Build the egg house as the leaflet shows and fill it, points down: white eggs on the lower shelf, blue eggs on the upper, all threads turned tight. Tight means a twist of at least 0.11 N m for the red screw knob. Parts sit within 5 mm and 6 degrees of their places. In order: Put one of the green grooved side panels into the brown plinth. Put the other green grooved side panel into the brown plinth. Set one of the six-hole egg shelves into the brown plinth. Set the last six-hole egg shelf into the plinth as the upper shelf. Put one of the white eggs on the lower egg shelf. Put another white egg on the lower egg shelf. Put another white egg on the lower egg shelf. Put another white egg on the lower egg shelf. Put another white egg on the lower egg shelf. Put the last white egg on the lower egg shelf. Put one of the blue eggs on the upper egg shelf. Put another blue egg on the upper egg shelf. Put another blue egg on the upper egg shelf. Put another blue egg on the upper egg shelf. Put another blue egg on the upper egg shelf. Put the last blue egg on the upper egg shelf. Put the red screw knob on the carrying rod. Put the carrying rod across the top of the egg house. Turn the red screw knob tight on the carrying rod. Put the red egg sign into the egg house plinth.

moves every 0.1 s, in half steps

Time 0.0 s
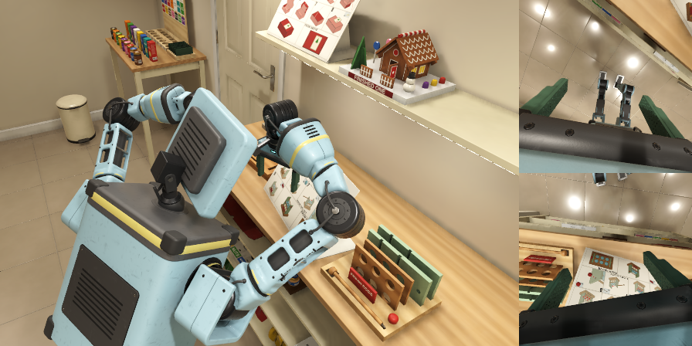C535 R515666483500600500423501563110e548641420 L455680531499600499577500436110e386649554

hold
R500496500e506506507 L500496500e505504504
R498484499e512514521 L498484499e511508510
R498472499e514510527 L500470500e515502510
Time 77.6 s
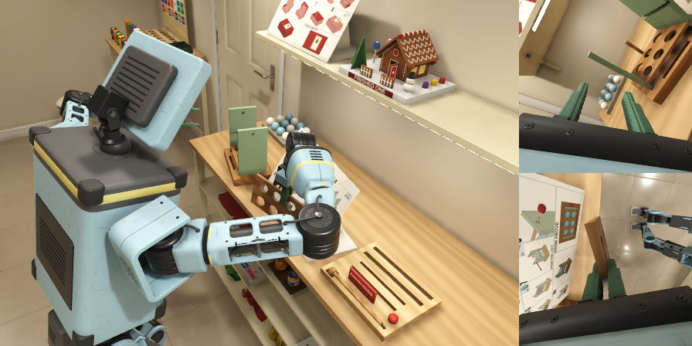C535 R522691491485599504436493424008e533646412 L438693635599509508494596472053e338654581

B504526474
B505528472
B505530471
B505532469
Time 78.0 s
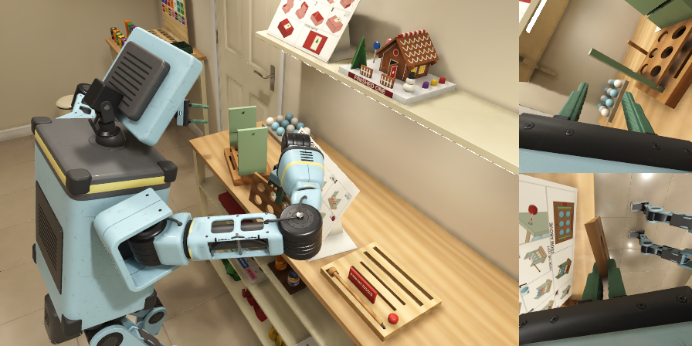C535 R518691491485599506429493430008e523646411 L448693642600509499491596473053e343654596

B506533468
B506534467
B506535466
B507536464
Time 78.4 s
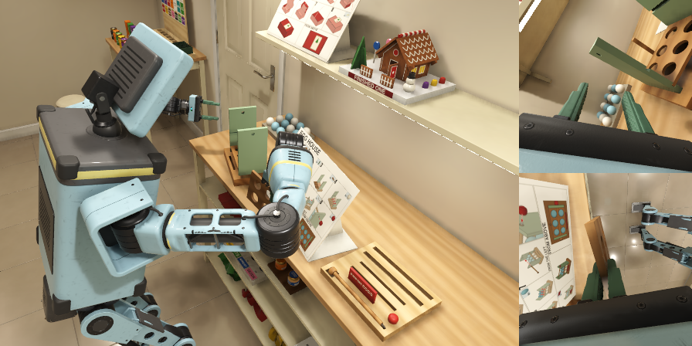C535 R514691493486599507422493438008e511646412 L460693650599509489488596474053e350654615

B507537463
B507538462
B507538462
B507539462
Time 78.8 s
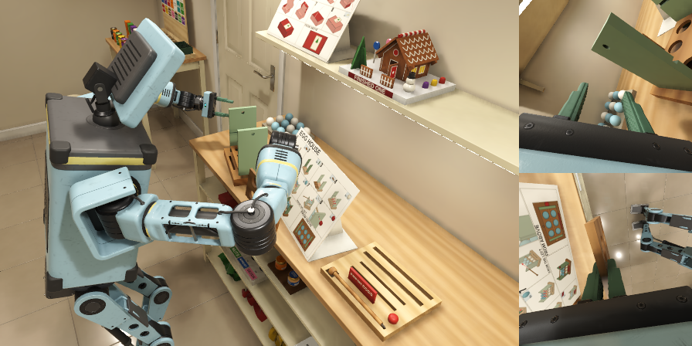C535 R510691494487599509415493447008e497646415 L474693656597509477485596475053e362654634

B507539462
B507539461
B507539461
B507539462
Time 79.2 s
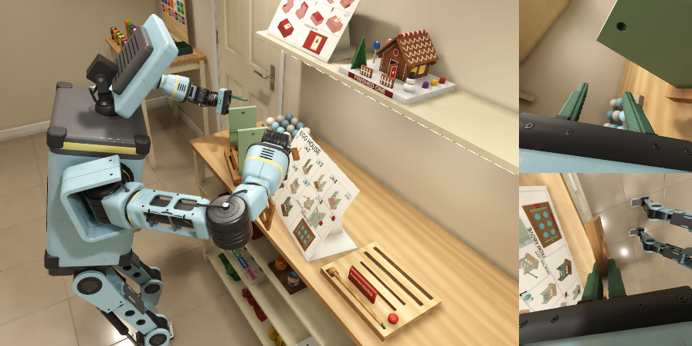C535 R505691496488599510410493458008e483646419 L490693661594509466482596477053e375654653

B507539462
B507538462
B507538463
B507537464
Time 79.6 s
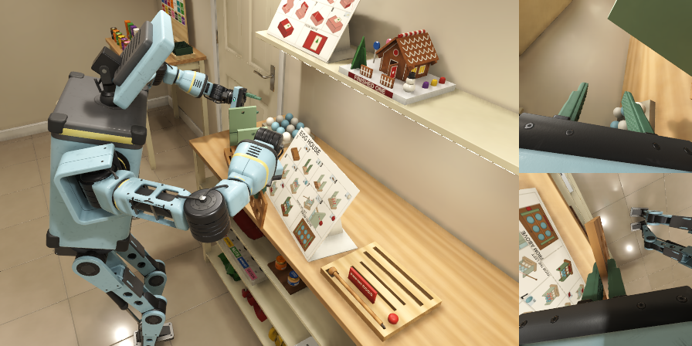C535 R501691499489599512405493469008e471646425 L505693665589509455480596479053e390654670

B507535465
B506534466
B506533467
B505532469
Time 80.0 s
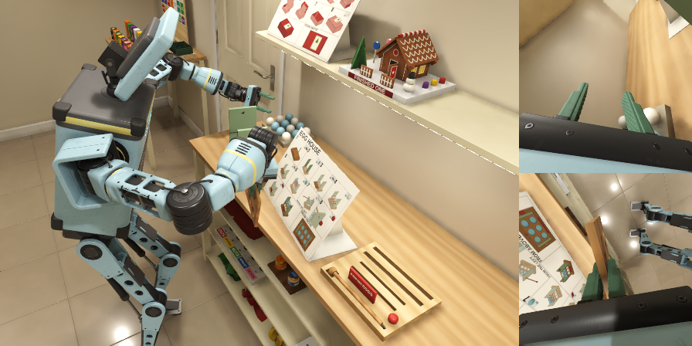C535 R498691501490599513403493479008e460646431 L520693666584509446478596482053e406654683

B505531471
B505529472
B505527473
L500500498 B504525475
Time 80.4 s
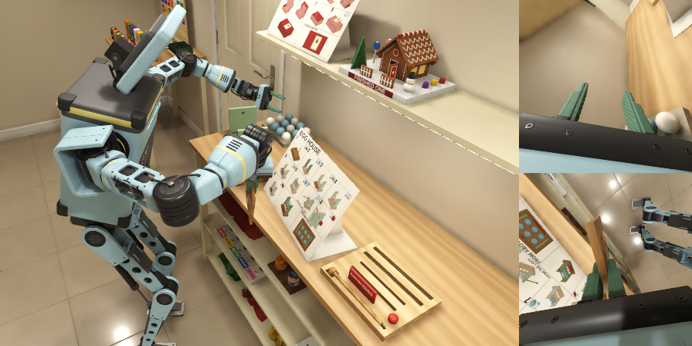C535 R496691504491599513401493487008e451646437 L531693666579509439476596484053e420654693

B504523477
B504521480
B503518482
B502516484
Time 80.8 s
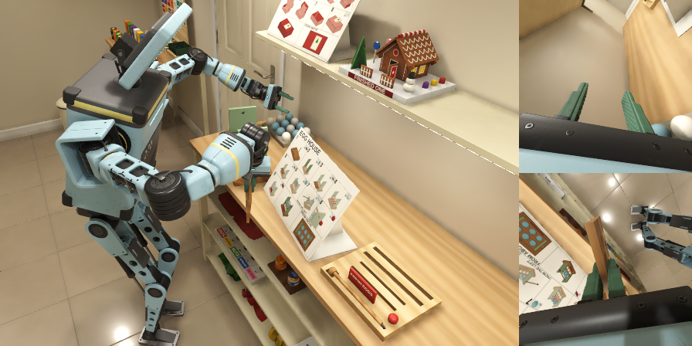C535 R494691506492599514400493494008e446646442 L540693666575509434475596485053e430654700

B502514486
B502512488
B502510491
B501507493
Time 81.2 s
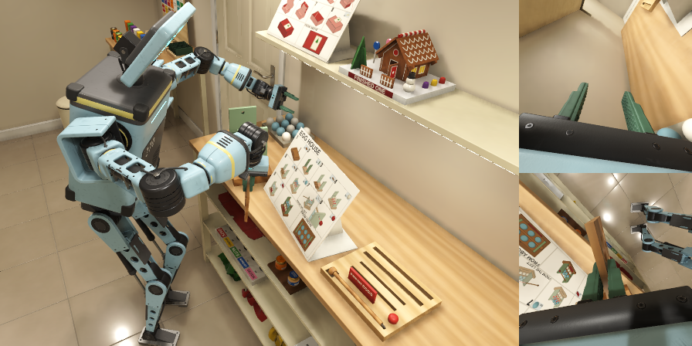C535 R493691507493599514400493498008e442646445 L545693665572509431475596486053e437654703

B501504495
hold
hold
hold
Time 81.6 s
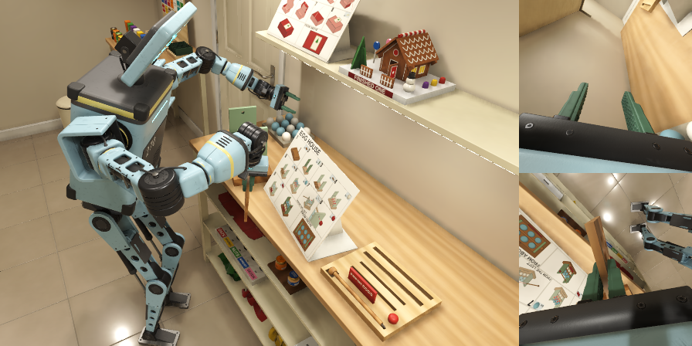C535 R493691507493599514400493498008e442646446 L546693664572509431474596486053e438654704

hold
hold
E514500
E541501
E575501
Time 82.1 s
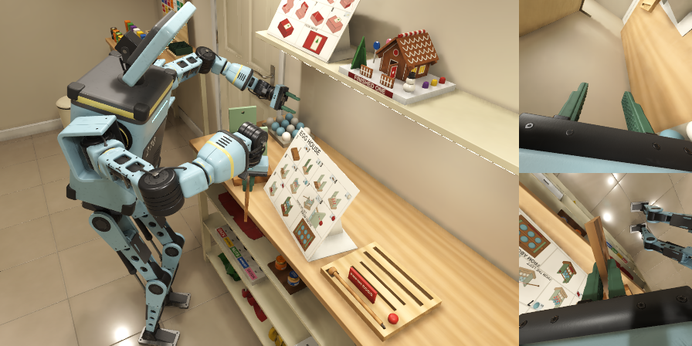C535 R493691507493599514400493498008e442646446 L546693664572509431474596486053e438654704

E604501
E618500
E614500
E591500
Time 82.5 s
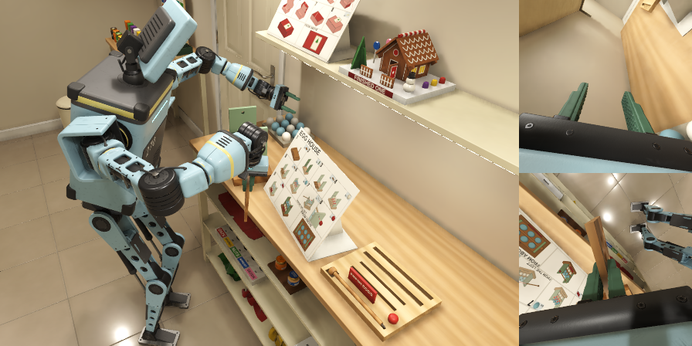C535 R493691507493599514400493498008e442646446 L546693665572509431474596486053e438654704

E556500
hold
hold
hold
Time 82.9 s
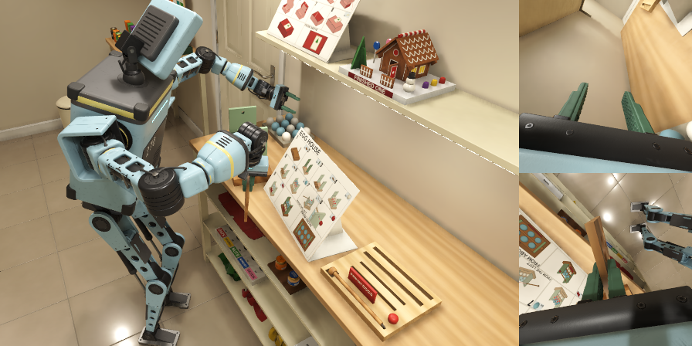C535 R493691507493599514400493498008e442646446 L546693665572509431474596486053e438654704

hold
hold
hold
R484506484497506508500
R471510471495510514500
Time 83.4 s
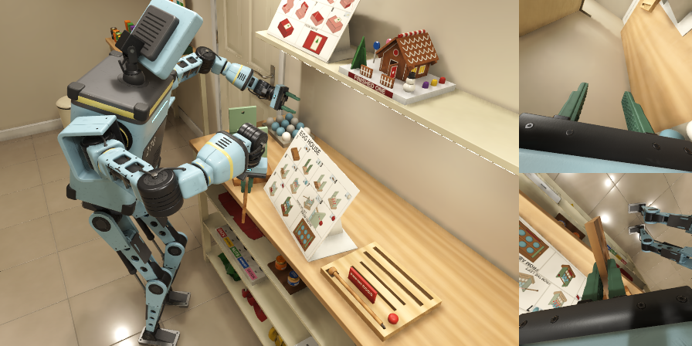C535 R492692506491599513400491500008e441646445 L546693665572509431474596486053e438654704

R478506478496506509500
R493502493498502503500
hold
hold
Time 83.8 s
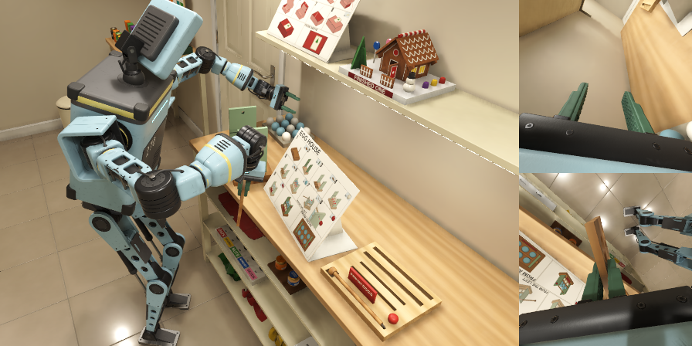C535 R489693503487598512401487503008e440646444 L546693664572509431474596486053e438654704

B500499501
B503496507
B508490518
B514483530
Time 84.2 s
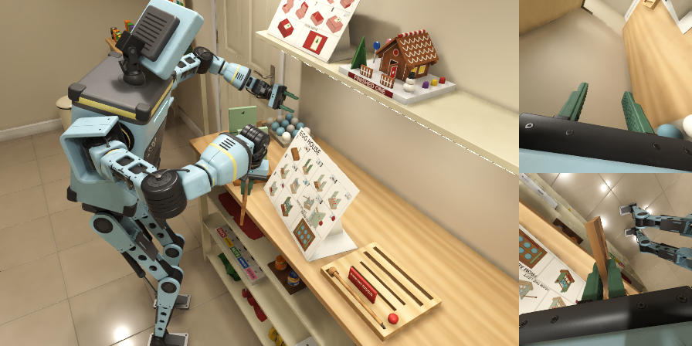C535 R493693505487599511401487500008e444646443 L544693668574509434475596485053e436654703

B519477541
B523472549
B525469554
B525469556
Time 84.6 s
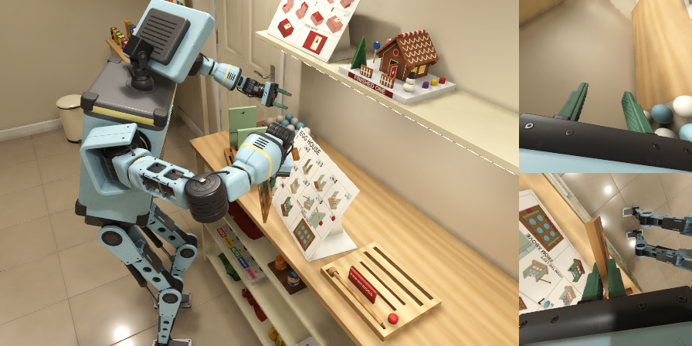C535 R509693508485598509402487487008e470646441 L538693676582509444477596482053e425654697

B525470555
B523473550
B519477542
B514482532
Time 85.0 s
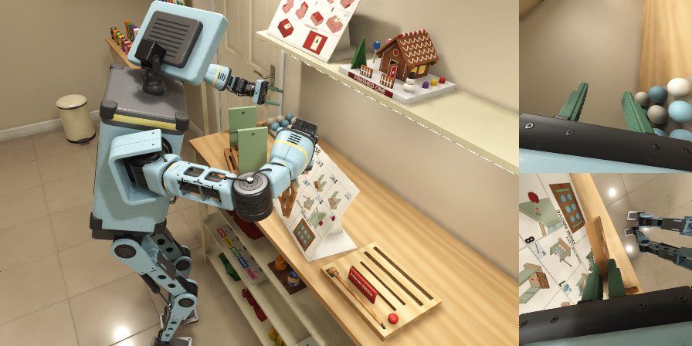C535 R527693515484598507405486471008e498646443 L528693686590509458480596479053e413654689

B509488521
hold
hold
hold
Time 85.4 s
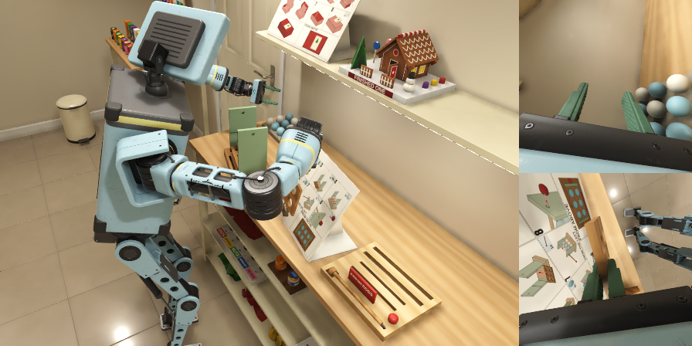C535 R529693517484598506406487468008e504646444 L526693688591509460481596478053e411654687

hold
hold
hold
hold
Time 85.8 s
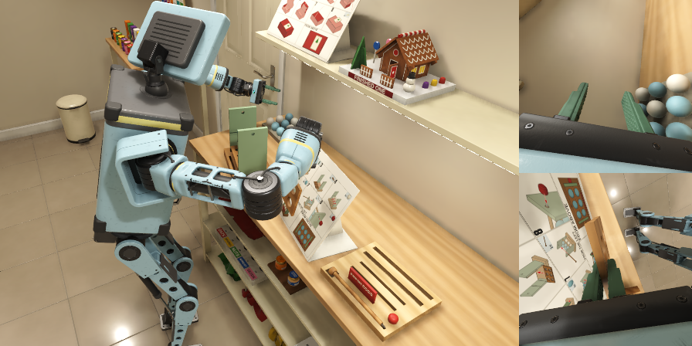C535 R529693517484598507406487468008e504646444 L526693688591509460481596478053e411654687

hold
L491510509507486500500
L484520516514474500500
L480522517514472500500
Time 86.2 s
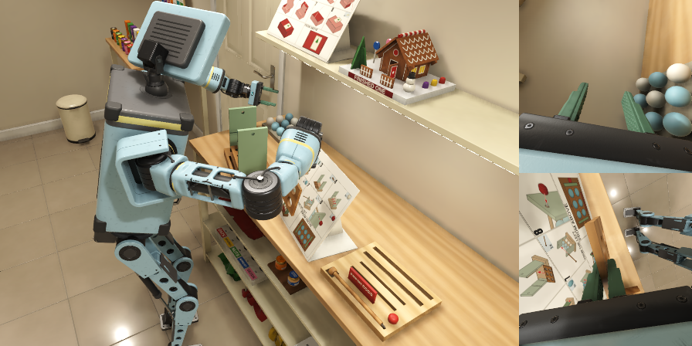C535 R529693517484598507406487468008e504646444 L524696690596511473484597483053e406655687

L483520514514474500500
L486520515514476500500
L485520513513478501500e470520499
L485518513513478501500
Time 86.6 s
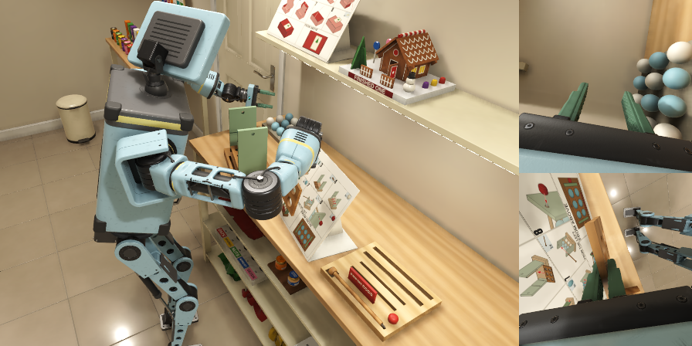C535 R529693517484598507406487468008e504646444 L520700693599514492486598490053e399658687

L485518513512480504500
L487516509512484506500
L487514509511484509500
L487516509511484509500
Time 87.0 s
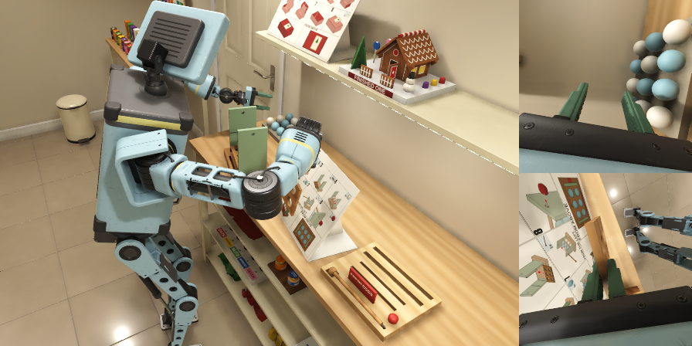C535 R529693517484598506406487468008e504646444 L517704695598519506481598496053e395659687

L487516509510486507500
L488516511511486512500
L489516508512488516500
L487516506511490519500
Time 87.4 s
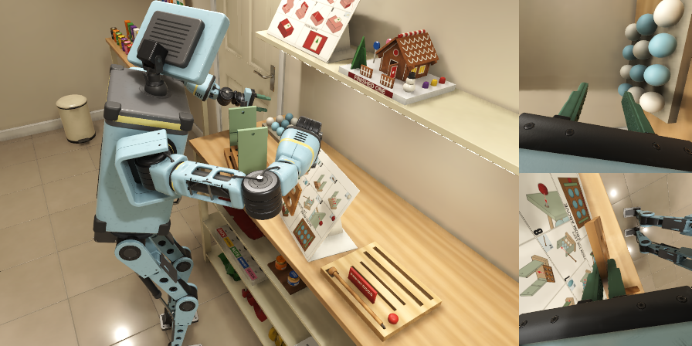C535 R529693517484598506406487468008e504646444 L514707697594528518471596502053e394658687

L487516506509490520500
L487516506509490520500
L490518507509492523500
L492518506508494529500
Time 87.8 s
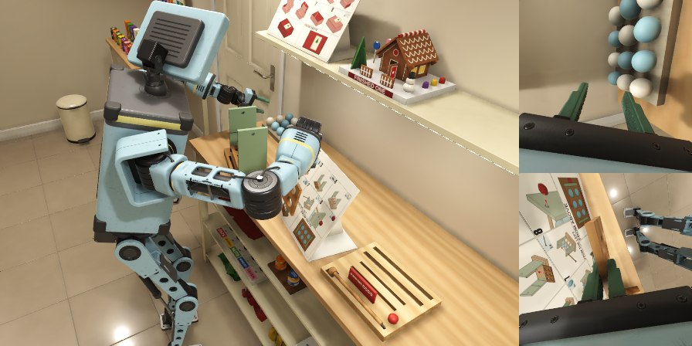C535 R529693517484598506406487468008e504646444 L512711698587542526455589505053e394657687

L491516504506496530500e510498500
L490516503506496530500e510500500
L491518504505498535500
L495516506503502542500
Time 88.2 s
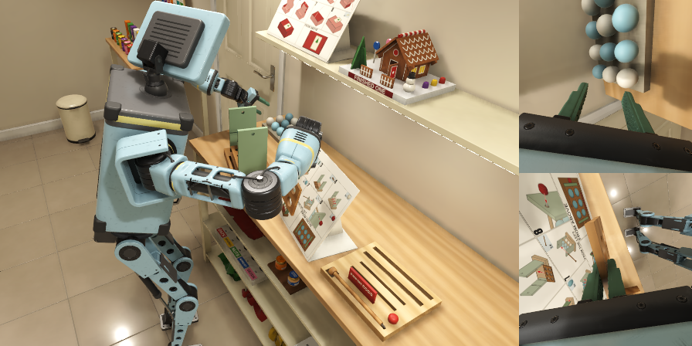C535 R529693517484598507406487468008e504646444 L510715699573562530434575507053e397656687

L497520507502504548500
L503518505499510550500
L509514506495516552500
L515510507491520553500
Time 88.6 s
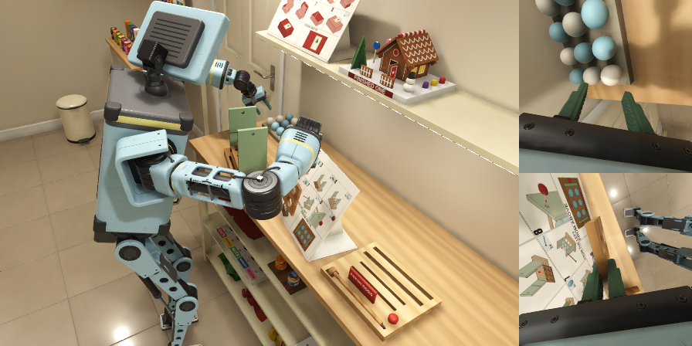C535 R529693517484598506406487468008e504646444 L511718701546586522411544513053e409653687

L519506506487524554500
L520504503485526552500
L517506503486522546500
L513506505488518538500
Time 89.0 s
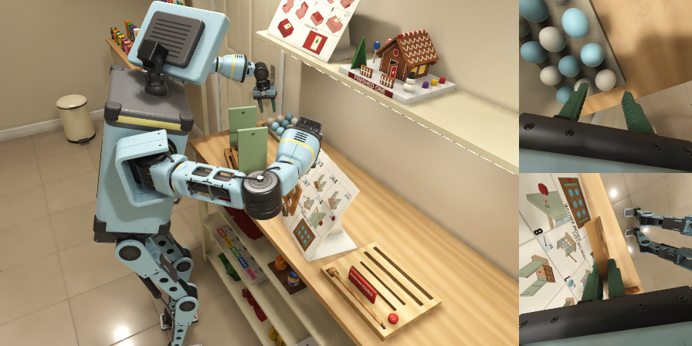C535 R529693517484598506406487468008e504646444 L515719702514599505404513526053e431651681

L509508506492516533500
L506520505495512523500
L504532502496506512500
L500526503
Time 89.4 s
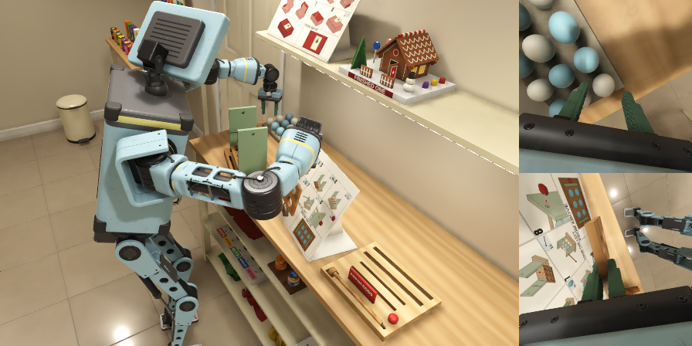C535 R529693517484598506406487468008e504646444 L516724702500600499406500533053e446654673

hold
L500500503
hold
L501502502
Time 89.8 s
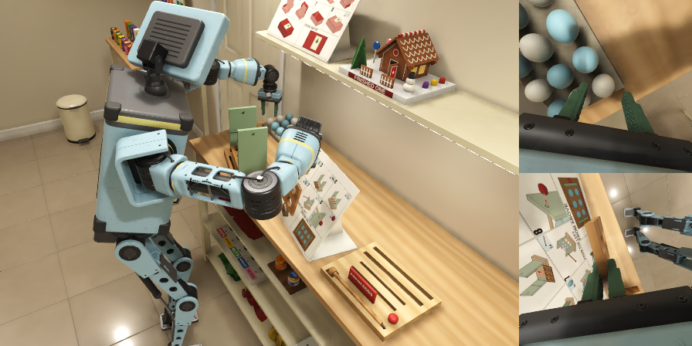C535 R529693517484598507406487468008e504646444 L516724703500600500405500533053e447655673

L505512507
L506522513502502499500
L505536511
L503546505e520522486
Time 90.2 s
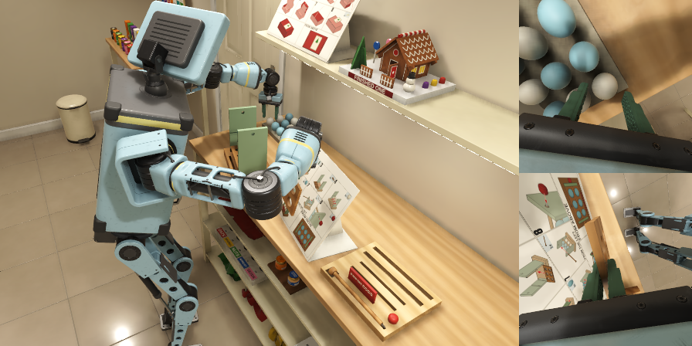C535 R529693517484598506406487468008e504646444 L517731705500600500406500533053e449658670

L501544502e516520488
L501530502500500500486
L500516500
hold
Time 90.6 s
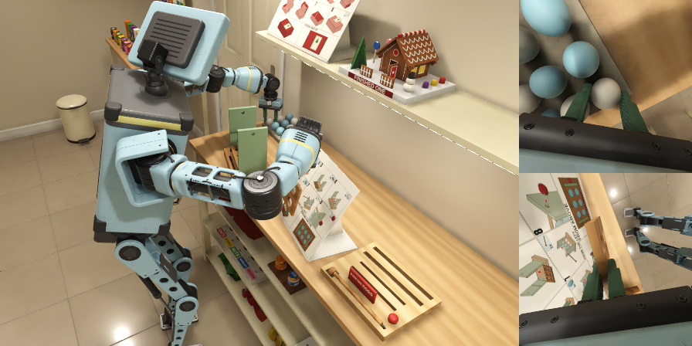C535 R529693517484598507406487468008e504646444 L517736705500600500406500533042e452662668

hold
L500502500
L500488500
L500470500
L497438500
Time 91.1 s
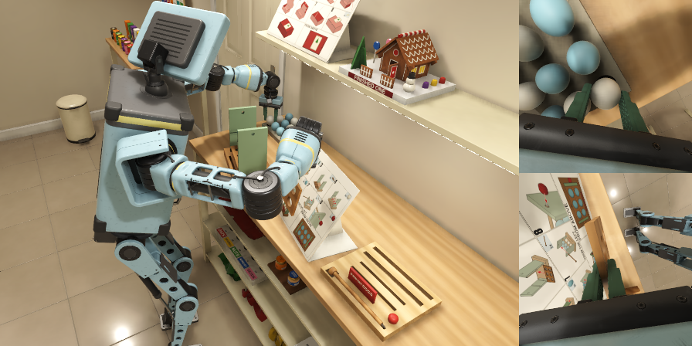C535 R529693517484598506406487468008e504646444 L517732705500600500406500533042e451660669

L493418497
L477426485502492503500
L459448470505486507500e445452537
L445458461503482508500e438456537
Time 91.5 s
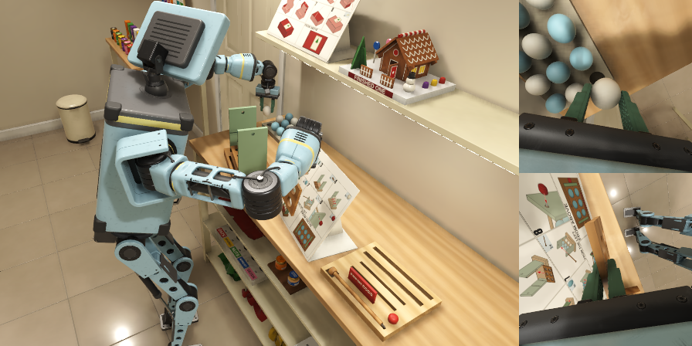C535 R529693517484598507406487468008e504646444 L511717700497600503404497527042e442650676

L430458449504476509500e429462535
L416458440506470513500
L412454435506468513500
L410456432505468514500
